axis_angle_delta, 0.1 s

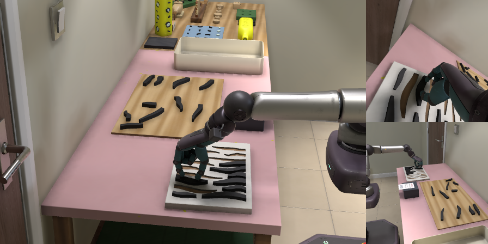R 555 338 41, 1 1 -100, 98 -22 1, 15, tips 15 25 124, 15 68 125, 6 43 73, -10 40 65, -21 39 58. Base. Camera 428 1575 774, 11 -90 -42, -99 -13 2

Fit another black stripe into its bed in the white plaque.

position: 0.5 -1.6 1.4; rotation: -0.02 0.18 -0.98 3.0; gripper: 1.9; thumb: 0.0 -0.2 0.1; index: -0.1 0.3 0.1; middle: 0.0 0.0 0.2; ring: 0.0 0.0 0.0; little: 0.0 0.0 0.1
